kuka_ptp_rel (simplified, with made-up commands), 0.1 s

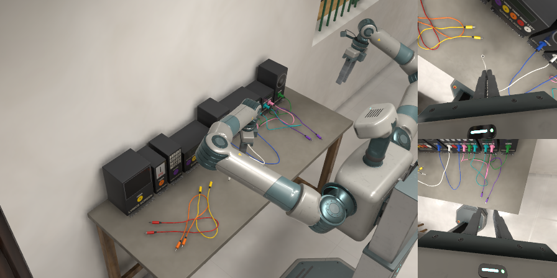R joints 128 81 -92 107 -63 108 -144, 441 -475 313, 10 25 -96, 0 -97 -25, 35. L joints 115 26 -107 110 -74 79 -55, 549 90 158, 5 4 -100, 72 -70 0, 4. Torso joints 627. Base. Camera -281 1228 1580, 48 -54 -69, -73 -68 2

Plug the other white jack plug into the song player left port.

L: PTP_REL {A1 -0.74, A2 -0.83, A3 -0.20, A4 1.71, A5 -1.36, A6 -0.99, A7 1.07}
L: GRIP(6.0)
